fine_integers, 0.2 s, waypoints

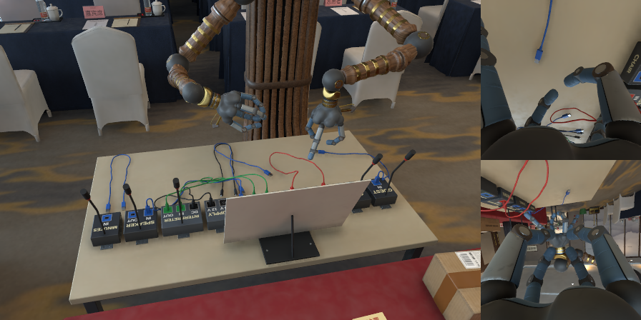R 529 -268 224, 10 90 -42, -59 39 70, 38, tips 0 -29 179, 29 0 179, 0 28 179, -29 0 179. L 582 -1 105, -1 1 -100, 67 74 0, 24, tips 0 22 163, 146 0 157, 0 -22 163, -145 0 159. Base. Camera 1772 -589 965, -79 15 -60, 19 98 0
52898,-26765,22351,-6605,22531,13819,3784,0,-2911,17865,2873,-15,17890,-19,2833,17861,-2880,-13,17891,58199,-70,10458,-11188,-29259,-31,2391,0,2167,16278,14609,1,15740,-35,-2184,16266,-14498,12,15857,0,0,0

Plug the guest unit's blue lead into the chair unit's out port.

52881,-26716,22370,-6606,22527,13814,3810,0,-2964,17860,2838,-16,17897,-19,2902,17854,-2943,-14,17875,58162,-63,10434,-11211,-29356,-6,2400,0,2209,16224,14641,1,15687,-39,-2197,16262,-14637,13,15760,2,-1,-5
